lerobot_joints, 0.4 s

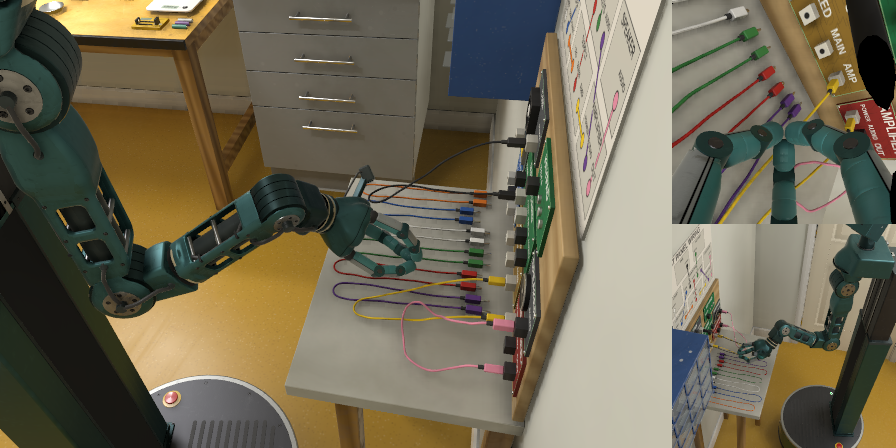R joints -11 -6 127 21 -78 66, 504 75 73, 84 -14 -53, 12 -90 43, 3, tips 0 -10 153, 9 5 152, -9 5 152. Torso joints 649. Camera 447 -539 746, -6 72 -69, 100 3 -6
{"j1.pos": -10.7, "j2.pos": -5.8, "j3.pos": 126.7, "j4.pos": 21.1, "j5.pos": -78.3, "j6.pos": 66.0, "grip.pos": 2, "thumb_x.pos": 0.0, "thumb_y.pos": -9.8, "thumb_z.pos": 152.5, "index_x.pos": 8.8, "index_y.pos": 5.1, "index_z.pos": 152.3, "middle_x.pos": -8.8, "middle_y.pos": 5.1, "middle_z.pos": 152.4, "t1.pos": 648.9}

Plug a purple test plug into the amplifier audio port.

{"j1.pos": -5.0, "j2.pos": -0.2, "j3.pos": 113.6, "j4.pos": 25.8, "j5.pos": -73.5, "j6.pos": 58.0, "grip.pos": 2, "thumb_x.pos": 0.0, "thumb_y.pos": -9.3, "thumb_z.pos": 152.5, "index_x.pos": 8.8, "index_y.pos": 4.7, "index_z.pos": 152.3, "middle_x.pos": -8.6, "middle_y.pos": 5.1, "middle_z.pos": 152.5, "t1.pos": 648.9}
